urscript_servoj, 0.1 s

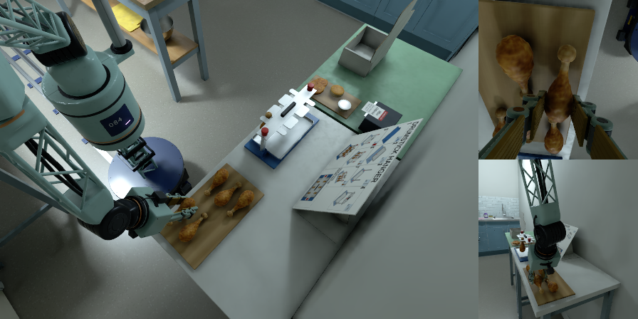R joints 22 45 121 54 37 -159, 644 -66 59, 4 51 -86, -100 6 0, 42. Torso joints 224. Base. Camera 982 -157 956, -32 35 -88, 74 67 -1
servoj([0.3787, 0.7938, 2.1139, 0.9498, 0.6464, -2.7755])
rq_move(194)
set_torso([0.224])
set_base([0.000, 0.000, 0.0000])

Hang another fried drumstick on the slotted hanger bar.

servoj([0.3266, 0.7322, 2.1229, 0.8622, 0.6462, -2.6794])
rq_move(205)
set_base([0.000, 0.000, 0.0001])
